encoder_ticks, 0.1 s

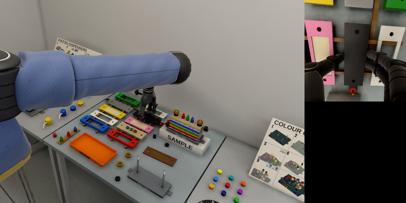R joints 80 21 -107 68 -66 -2 138, 894 -131 27, 2 1 -100, 100 1 2, 56, tips 0 -39 177, 15 39 178, -15 39 178. Torso joints 903. Base. Camera -131 -750 948, 72 41 -56, 54 -84 7
2959,2288,827,2826,1297,2022,3619,56,0,-39,177,15,39,178,-15,39,178,903,0,0,2048

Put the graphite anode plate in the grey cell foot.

2959,2288,827,2824,1296,2024,3618,39,0,-39,177,15,37,178,-15,35,178,903,0,0,2048
